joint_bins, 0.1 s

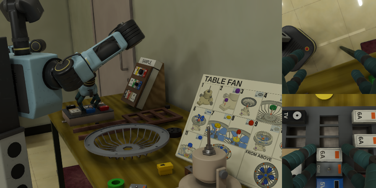R joints 124 31 -124 133 82 -38 133, 368 -2 71, 23 40 -89, 87 -50 0, 38, tips 19 -27 131, 19 27 131, -19 28 131, -19 -28 131. L joints 121 80 -105 136 107 -112 -84, 292 313 149, -17 20 -97, 77 64 0, 77, tips 19 47 131, 19 -46 131, -19 -47 131, -19 47 131. Torso joints 597. Base. Camera -727 -1148 481, 78 58 -23, 59 -81 -6

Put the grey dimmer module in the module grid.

128 128 128 128 129 128 128 172 128 126 128 128 130 128 128 133 130 128 123 130 128 128 128 128 128 128 128 176 128 128 128 128 128 128 128 128 128 128 128 128 128 128 128 128
